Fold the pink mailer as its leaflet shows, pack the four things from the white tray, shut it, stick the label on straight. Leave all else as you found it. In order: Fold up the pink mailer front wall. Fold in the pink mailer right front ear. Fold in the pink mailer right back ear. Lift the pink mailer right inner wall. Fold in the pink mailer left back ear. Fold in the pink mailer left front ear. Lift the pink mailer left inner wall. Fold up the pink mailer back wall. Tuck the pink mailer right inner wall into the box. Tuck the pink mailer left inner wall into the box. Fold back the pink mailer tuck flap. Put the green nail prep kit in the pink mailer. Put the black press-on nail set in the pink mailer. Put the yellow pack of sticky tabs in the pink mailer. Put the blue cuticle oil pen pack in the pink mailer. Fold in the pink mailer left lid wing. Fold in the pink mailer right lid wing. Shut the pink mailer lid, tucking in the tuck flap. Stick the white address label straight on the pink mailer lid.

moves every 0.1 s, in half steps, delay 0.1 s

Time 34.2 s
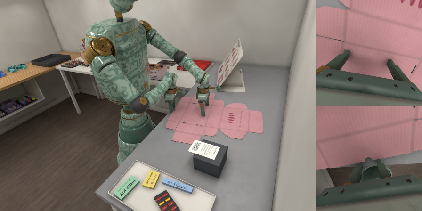C531 R503664504497600498461497408042e462612444 L552664491508600496459500409110e526599561

R511494498489506502500
R511496498497510495500
R511498496499506475500
R512496494499500461500e463520481
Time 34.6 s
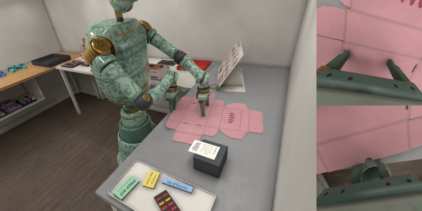C531 R504663504502600492457493410041e465611446 L552664491508600496458500409110e526599561

R514486493498496465500
R514478493497496477500
R518472492497498485500
R523466489
